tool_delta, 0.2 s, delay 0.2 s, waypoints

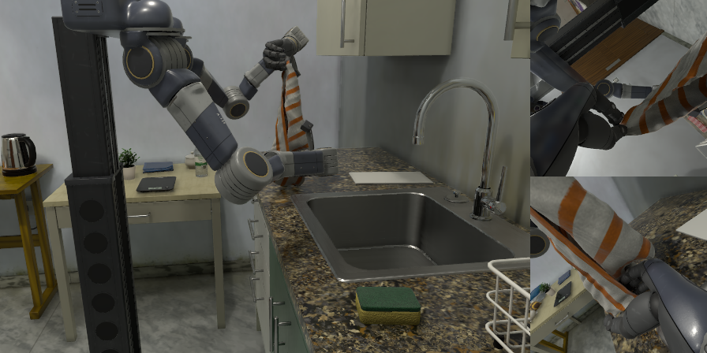R 50 325 1278, -77 34 54, 57 0 82, 38, tips 15 20 125, 21 73 126, 4 73 126, -12 74 121, -28 76 109. L 56 35 1297, 29 18 -94, 95 -21 25, 0, tips 15 -43 123, 22 -51 126, 8 -50 126, -13 -46 122, -27 -49 109. Base. Camera 1334, 0 27 96, 100 1 0

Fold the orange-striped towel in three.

R500500500499499500501t500500500m500500500r500500500l500500500 L500500500t505470483i497521490m497512493r500499500l499499500 B500500500
